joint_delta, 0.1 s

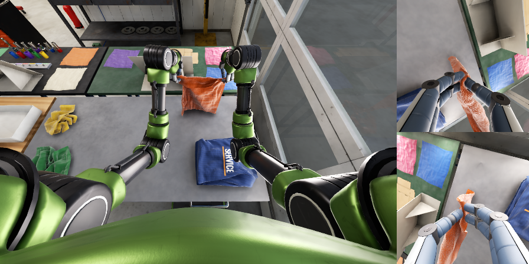R joints -7 31 111 10 -86 164, 674 -133 1161, 31 0 -95, -86 -42 -28, 1, tips 0 -8 146, 12 10 146, -12 10 146. L joints -11 31 111 7 -86 166, 672 105 1162, 31 0 -95, 86 -42 28, 0, tips 0 9 145, 12 -5 147, -12 -6 147. Torso joints 668. Base. Head 0 62. Camera 100 0 1655, 47 0 -88, 0 -100 0

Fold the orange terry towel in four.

R500507502500492501499t500528484i500480491m500479490 L500507501500493501500t500476486i500520490m500520490 T525 B500500500 E501500
